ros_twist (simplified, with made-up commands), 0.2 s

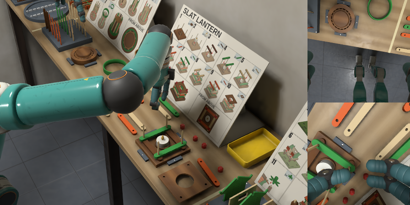R 545 -297 103, -1 0 -100, 82 58 -1, 20, tips 0 -19 129, 12 18 131, -12 18 131. L 509 129 263, 0 0 -100, 0 -100 0, 126, tips 0 75 145, 12 -74 147, -12 -74 147. Base. Camera -110 -1078 953, 49 60 -64, 77 -63 0

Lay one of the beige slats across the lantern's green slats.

right_twist: {linear: {x: 0.118, y: 0.159, z: -0.098}, angular: {x: -0.03, y: -0.01, z: -1.32}}
right_gripper: {position: 0.020}
right_thumb: {thumb_x: 0.000, thumb_y: 0.000, thumb_z: 0.000}
right_index: {index_x: 0.000, index_y: 0.000, index_z: 0.000}
right_middle: {middle_x: 0.000, middle_y: 0.000, middle_z: 0.000}
left_twist: {linear: {x: 0.000, y: 0.000, z: 0.000}, angular: {x: 0.00, y: 0.00, z: 0.00}}
left_gripper: {position: 0.126}
left_thumb: {thumb_x: 0.000, thumb_y: 0.000, thumb_z: 0.000}
left_index: {index_x: 0.000, index_y: 0.000, index_z: 0.000}
left_middle: {middle_x: 0.000, middle_y: 0.000, middle_z: 0.000}
cmd_vel: {linear: {x: 0.000, y: 0.000}, angular: {z: 0.00}}
